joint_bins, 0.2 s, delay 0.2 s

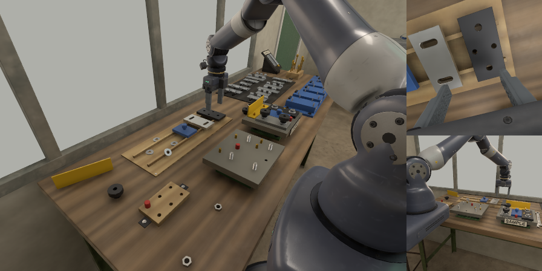R joints 32 65 51 1 64 -31, 571 -323 84, 0 1 -100, -2 -100 -1, 73. Torso joints 535. Base. Camera 157 352 438, 48 -69 -54, -81 -58 2

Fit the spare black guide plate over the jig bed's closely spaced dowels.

128 136 118 128 130 128 170 128 128 128 128
